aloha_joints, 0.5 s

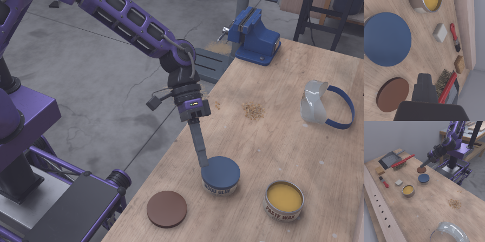R joints -33 32 -10 97 -59 48 19, 620 94 122, 55 -52 -66, 47 -46 75, 0. Torso joints 84. Camera 807 -361 746, -33 62 -71, 88 47 0
[-0.576, 0.562, -0.179, 1.688, -1.023, 0.837, 0.333, 0.00, 0.084]

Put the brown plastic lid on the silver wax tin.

[-0.535, 0.489, -0.263, 2.008, -1.309, 0.603, 0.580, 0.00, 0.085]
